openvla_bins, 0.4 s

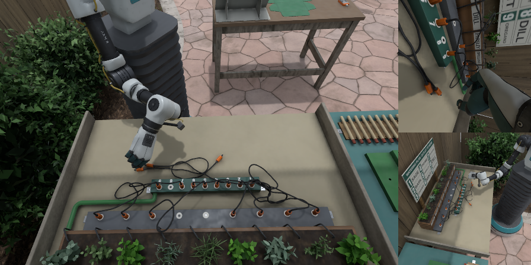R -233 101 747, -64 49 59, 9 81 -58, 14, tips 15 26 124, 15 68 126, 7 44 74, -10 40 66, -21 39 60. Base. Camera 758, -4 -56 -83

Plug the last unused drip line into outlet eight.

131 148 159 131 117 134 39 128 128 128 128 128 128 128 128 128 128 128 128 128 128 128 128 128 128
